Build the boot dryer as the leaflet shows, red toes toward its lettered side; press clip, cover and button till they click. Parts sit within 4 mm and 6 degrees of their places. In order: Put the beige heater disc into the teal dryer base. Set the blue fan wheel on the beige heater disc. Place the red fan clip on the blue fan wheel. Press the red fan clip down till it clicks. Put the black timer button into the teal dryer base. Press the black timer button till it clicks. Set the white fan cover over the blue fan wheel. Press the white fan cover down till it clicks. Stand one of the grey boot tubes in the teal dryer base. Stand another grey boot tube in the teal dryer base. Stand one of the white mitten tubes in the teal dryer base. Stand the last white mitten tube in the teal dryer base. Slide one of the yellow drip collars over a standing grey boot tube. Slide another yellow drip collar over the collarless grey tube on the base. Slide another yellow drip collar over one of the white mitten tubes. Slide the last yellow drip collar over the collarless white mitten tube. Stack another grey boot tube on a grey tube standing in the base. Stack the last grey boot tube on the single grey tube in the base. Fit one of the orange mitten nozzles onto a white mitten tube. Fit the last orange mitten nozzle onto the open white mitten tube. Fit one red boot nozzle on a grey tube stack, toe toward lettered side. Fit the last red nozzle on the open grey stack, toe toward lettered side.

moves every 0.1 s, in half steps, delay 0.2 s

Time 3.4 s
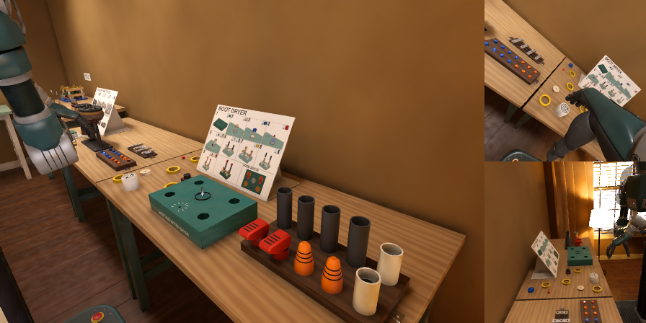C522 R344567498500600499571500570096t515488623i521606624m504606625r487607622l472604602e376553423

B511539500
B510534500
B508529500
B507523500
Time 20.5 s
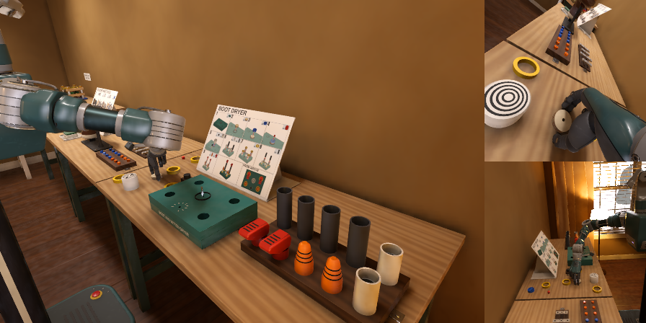C522 R404619523500600500454500589055t515512625i523582625m506582625r490540566l479539560e447547431

Rt500505500i500495500m500495500
Rt500504500i500495500m500495500
R497500501t500504500i500495500m500495500
Rt500501500i500495500m500495500
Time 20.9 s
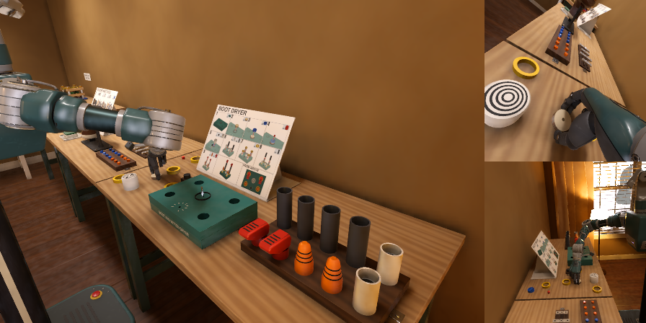C522 R404619523500600500454500589040t515520625i523575625m506574625r490540566l479539560e447547431

Rt500504499i500498500m500499500
R498498499t501513497i500496499m500496498r500500498l500500498
R499484496t502521495i499493498m500493497r500500497
R503466491t502521495i499491498m500491497r500500497l501500497
R518456475t501517496m500492498r500500497
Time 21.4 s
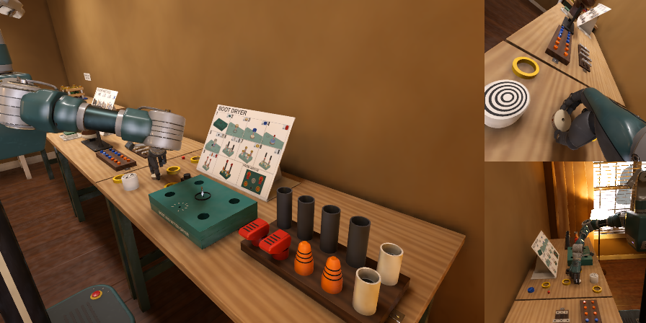C522 R404619523500600500454500589037t515521624i524573626m506573625r490540566l479539559e447547431

R535454455t501513497i499492498m500493498r500500497l501501497
R550460438r500500497
R561466426r500500497l500500498e498466412
R562472423497498501500i499492499r500501497l500500498e492468410
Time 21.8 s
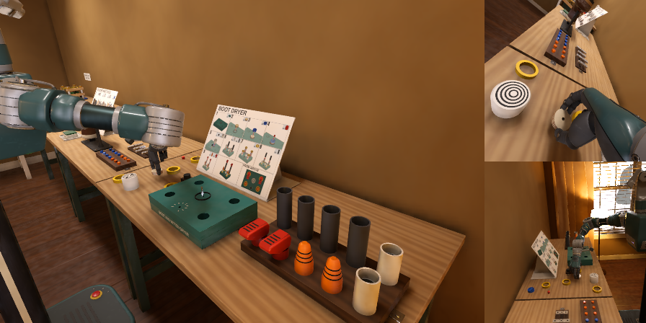C522 R408611518500600500454500589035t515522624i524573625m506572625r490540562l479540556e448542423

R562474423t501515497l500500498e486474410
R562476423t501517496i499491498m500492498r500501498l500501498e480480414
R562476423t501519496i499490498m500491498e475484416
R564474423t501517496i499491498m500492498r499501499l500501499e472482419
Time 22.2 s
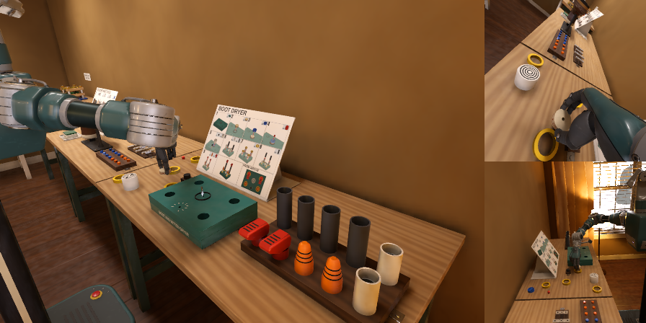C522 R422604502500600500453500588036t515522624i524573625m506572625r490541558l479540553e447535404

R564474423t501514498i499493499m500494499r499501499l500501499e472482432
R564474423t501515497i499492499m500494498e469482433
R562474423r500501499e468486442
R562474423t500514497e470486449
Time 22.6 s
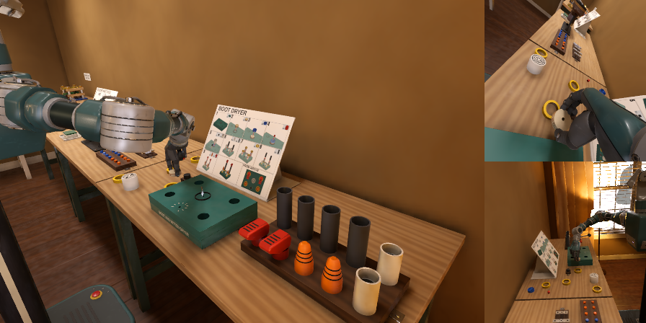C522 R436599485500600500453500588036t515522624i524573625m506572625r490542557l478541551e441531387

R562476423i499492498
R561476426r500501500
R558480429
R550486439
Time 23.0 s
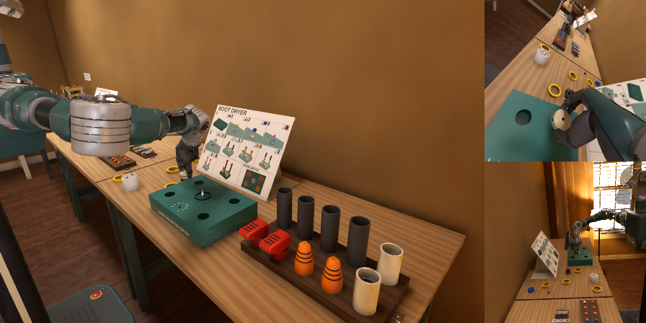C522 R452593466500600500453500588036t515522624i524572625m506572625r490543556l478542551e433528373

R539496450
R527506467
R516512480
R506510489
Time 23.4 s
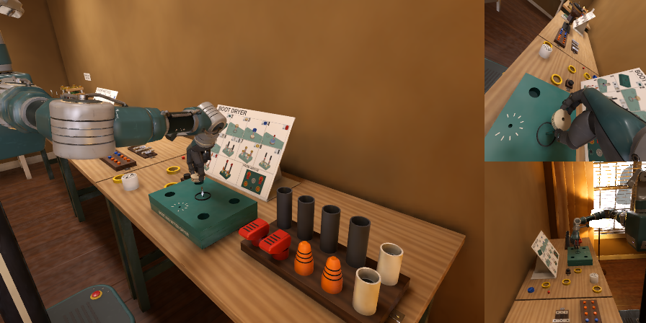C522 R462591454500600500453500588036t515522624i524572625m506572625r490543556l478542551e430527370

hold
hold
hold
R496500501
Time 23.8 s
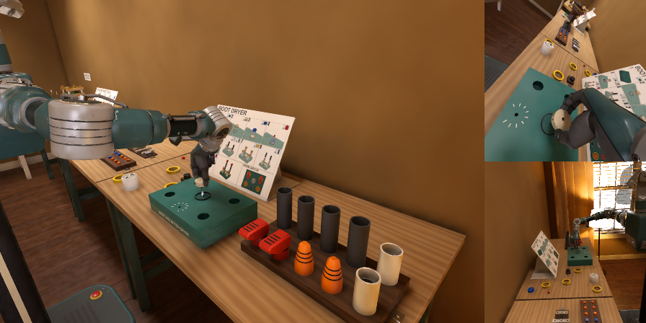C522 R465593451500600499453501588036t515522624i524573625m506572625r490543556l478542551e430527370

R494502498502500501500
R493506495
R495508496
R496508499
R497508501
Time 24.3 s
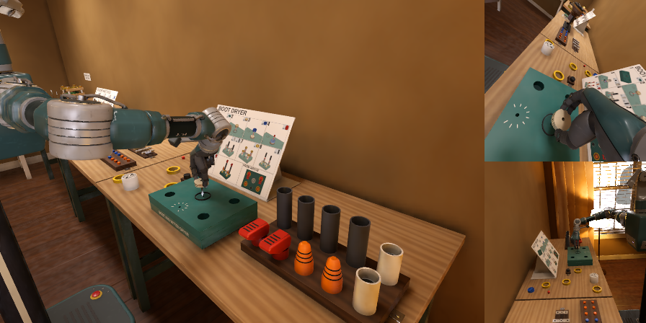C522 R464594451500600500453500588036t515522624i524573625m506572625r490543556l478542551e430527369

R497508501
R497510501
R497510501
R498508499
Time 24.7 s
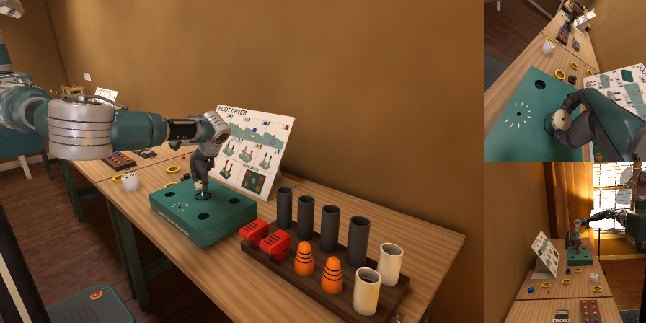C522 R464596451500600500453500588036t515522624i524572625m506572625r490543556l478542551e430527370

R498508499t502514497
R497508501
R496508501
R496510499
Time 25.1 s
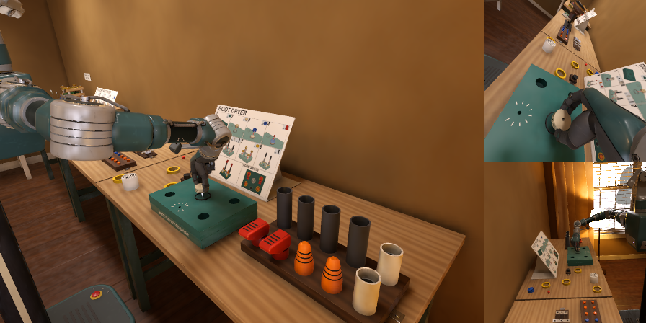C522 R464598451500600500453500588036t515522624i524572625m506572625r490543556l478542551e430528370

R498510499
R497508501
R497508501
R497508501
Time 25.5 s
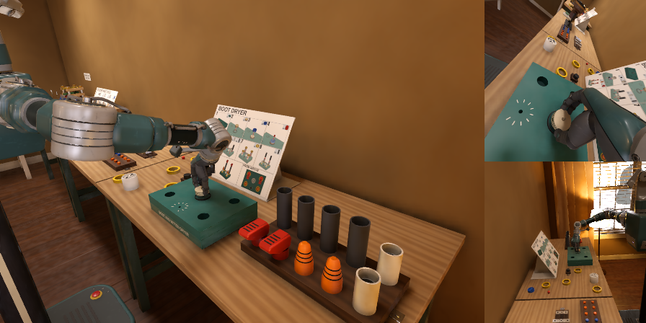C522 R464600451500600500453500588036t516522624i524572625m506572625r490543556l478542551e431528370

R497508501
R497508501
R498506499
hold
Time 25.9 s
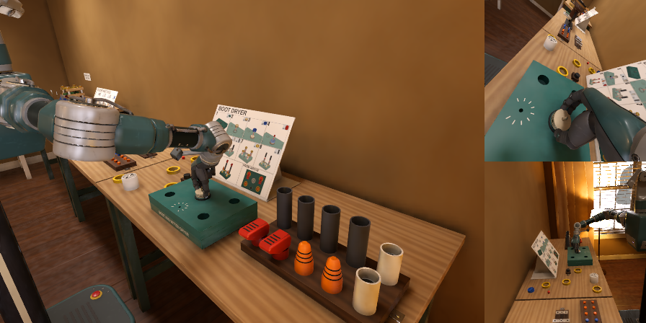C522 R464603451500600500453500588036t516521624i524572625m506572625r490543556l478542551e431528371

R496500499
hold
hold
R497502501t500507499i499496500m500497500
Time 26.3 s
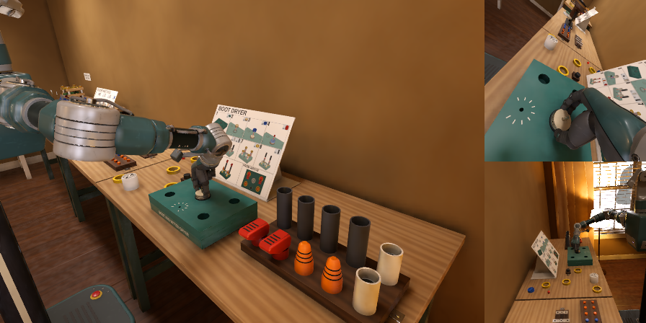C522 R464603451500600500453500588036t516521624i524572625m506572625r490543556l478542551e431528371

R497504501t500499500i500499500m500499500
Ri500501500m500501500
R498502499500500500500t500499500i500502500m500503500
R498490499t500499500i500503500m500504501
R498476499t500498500i500503500m500504501
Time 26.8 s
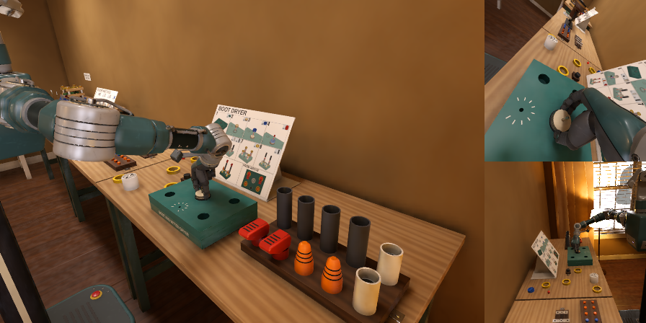C522 R464604451500600500453499588038t516519625i524573625m506571624r490543556l478542551e431529371

R496456501t500493500i500508500m500508501r500498503l500499503
R496444501i500506500m500507500r500497504
R497448501r500498507l501498506
R498460499
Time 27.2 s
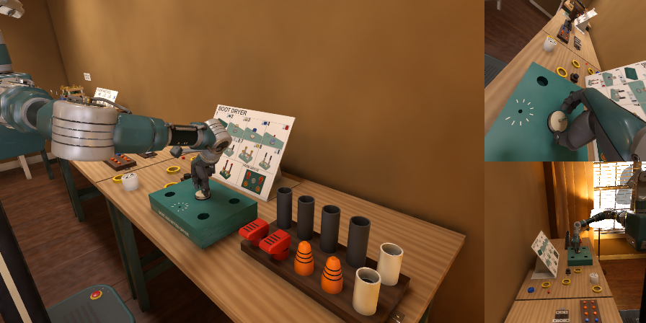C522 R464597451500600501453499588050t516515625i524580625m506579625r490542558l478541553e430527369

R498478499r500500504l500500503
R497492501r500500502l500500502
Rr500500502
hold
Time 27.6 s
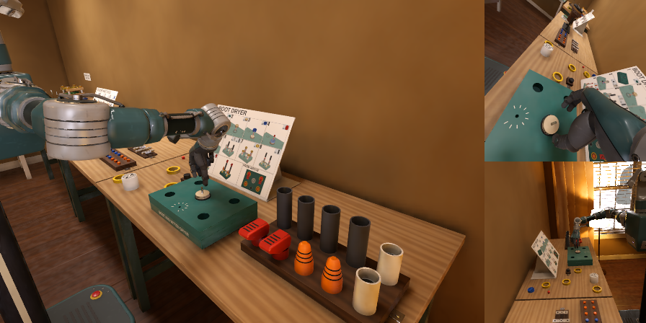C522 R464590451500600500453499588055t516512625i524581625m506582625r490540564l478540558e429527369

Rr500500501l500500501 B500501500
B502509496
B506523491
B509534487
